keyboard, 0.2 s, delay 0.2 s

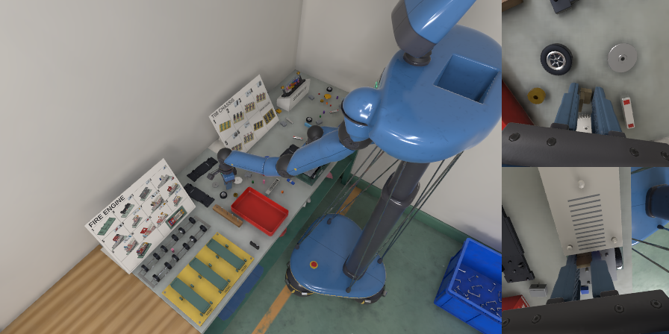R 294 1372 1114, 0 100 0, 80 0 -60, 19. L -117 1424 1022, 0 100 0, -39 0 92, 21. Base. Camera 1444, 0 78 62, 100 0 0

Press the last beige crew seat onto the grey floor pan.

R> x19 L> x21
